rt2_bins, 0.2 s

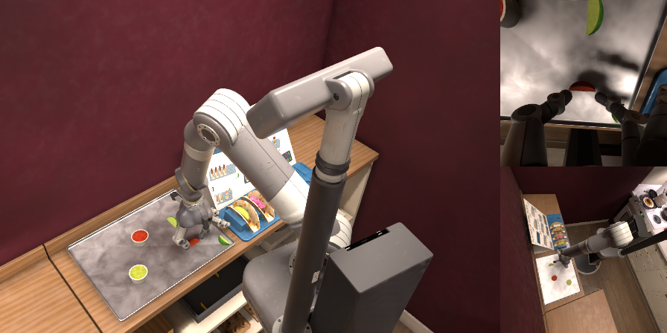R 455 176 916, -1 0 -100, 27 -96 -1, 41, tips 0 -33 176, 30 125 157, 0 31 178, -30 120 161. Base. Camera -422 524 2083, 63 -39 -67, -48 -87 5

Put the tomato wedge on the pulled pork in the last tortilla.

0 128 128 121 128 128 128 186 128 128 128 128 128 128 128 128 128 128 128 128 128 128 128
